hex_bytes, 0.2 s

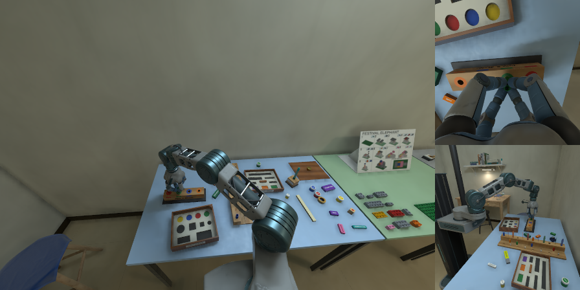R -233 721 520, 0 100 0, -71 0 71, 9, tips 0 -15 157, 14 0 157, 0 13 157, -13 0 157. Base. Camera 1569, 0 61 79, 100 0 0

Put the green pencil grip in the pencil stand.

7FC7F883B8008009A3FFF800800800800800800800800800800800800800800800
